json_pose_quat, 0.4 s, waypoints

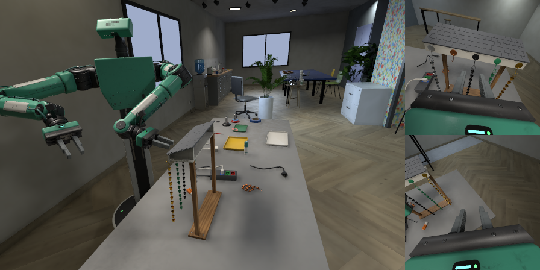R 705 -272 1147, 75 33 -58, 41 -91 1, 32. L 699 59 1099, 60 74 -29, 77 -63 -1, 32. Base. Camera 1486 -134 1433, -86 38 -35, 42 91 -5
{"right": {"position": [0.705, -0.272, 1.147], "rotation": [0.092, -0.868, -0.186, -0.450], "gripper": 0.032}, "left": {"position": [0.699, 0.059, 1.099], "rotation": [0.258, -0.727, -0.343, -0.537], "gripper": 0.032}, "base": [0.000, 0.000, 0.000]}

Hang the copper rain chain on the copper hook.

{"right": {"position": [0.705, -0.273, 1.148], "rotation": [0.098, -0.866, -0.190, -0.452]}, "left": {"position": [0.690, 0.049, 1.100], "rotation": [0.256, -0.727, -0.340, -0.538]}}
